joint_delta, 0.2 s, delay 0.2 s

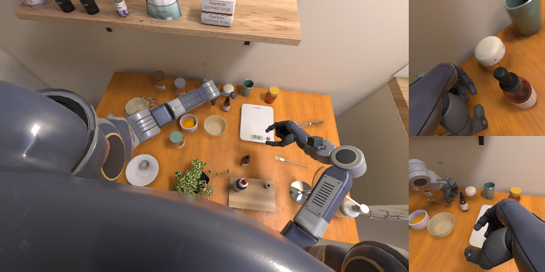R joints -5 -1 19 107 50 -83 -10, 408 -104 222, -15 64 -75, 97 24 1, 19, tips 15 23 124, 15 71 126, 6 43 74, -10 40 66, -21 39 59. L joints 23 37 -63 51 5 -45 51, 611 178 39, 0 0 -100, -98 -21 0, 9, tips 17 -30 107, 18 -65 108, 6 -44 75, -10 -40 66, -21 -39 59. Torso joints 694. Base. Head 22 66. Camera 89 22 782, 38 15 -91, 38 -93 0

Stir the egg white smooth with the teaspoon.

R500500500500500500500501t500499500i500500500m500500499r500501499l501500500 L510496499507500501493500t500500500i500500500m500500499r500500499l500500500 B500500500 E500500
